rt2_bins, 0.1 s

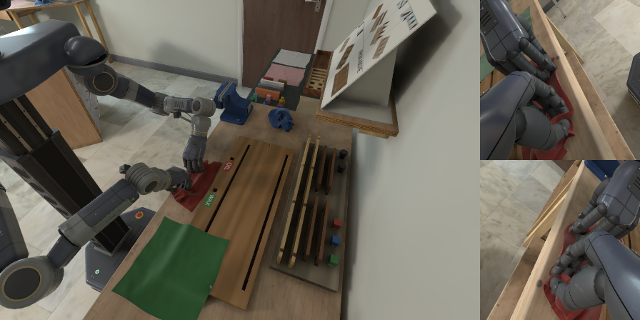R 389 85 14, 0 1 -100, 4 100 1, 2, tips 16 44 121, 21 59 124, 4 63 124, -13 60 121, -28 61 109. L 396 206 15, 1 0 -100, -3 100 0, 3, tips 15 -42 122, 21 -58 124, 4 -62 124, -12 -58 122, -28 -60 109. Base. Camera 774 -307 720, -23 64 -74, 94 35 1

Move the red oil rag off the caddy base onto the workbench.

0 129 128 131 128 128 128 255 128 128 128 128 128 128 128 128 128 128 128 128 128 128 128 129 128 132 128 128 128 255 128 128 128 128 128 128 128 128 128 128 128 128 128 128 128 128 128 128
